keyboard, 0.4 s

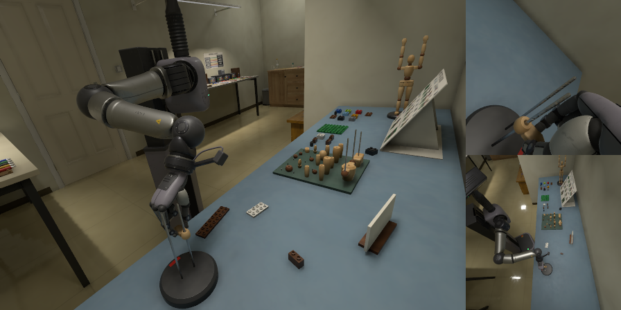R -148 304 349, 9 99 -9, -63 -1 -77, 6, tips 13 27 105, 13 52 105, 6 38 52, -9 37 47. Base. Camera 1143, -5 40 91, 99 12 0

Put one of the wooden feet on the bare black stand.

> d1 f61 x6
